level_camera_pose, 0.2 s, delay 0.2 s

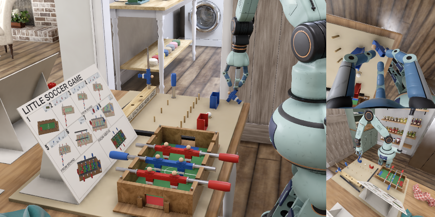R 297 563 1592, -4 100 3, 83 6 -56, 28, tips 0 -21 147, 19 11 147, -19 11 147. Base. Camera 661, -1 39 92, 100 2 0
R574641648496600503583506444028t500500500i500500500m500500500 B500500500

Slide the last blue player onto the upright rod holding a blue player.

R574646648496600504583506444013t500507500i493496500m507496500
